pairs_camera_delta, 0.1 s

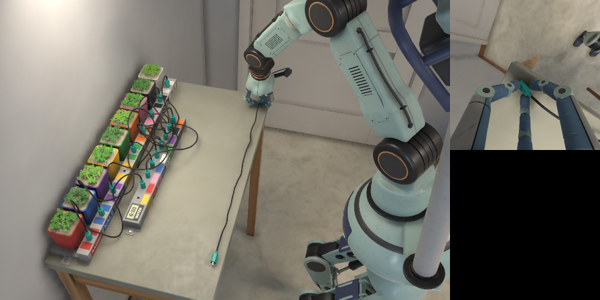R 119 -165 1548, 7 46 89, -24 87 -43, 20, tips 0 -18 147, 16 9 147, -16 9 147. Base. Camera 1909, 0 -67 -74

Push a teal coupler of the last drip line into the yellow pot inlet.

position x=+1 y=+0 z=+3 rotation rx=+2.3 ry=+0.6 rz=-0.5 grip=-6 thumb thumb_x=+0 thumb_y=-1 thumb_z=+0 index index_x=-4 index_y=-3 index_z=+0 middle middle_x=+5 middle_y=-3 middle_z=+0 | base forward=+0 left=+0 turn_left=+0.0
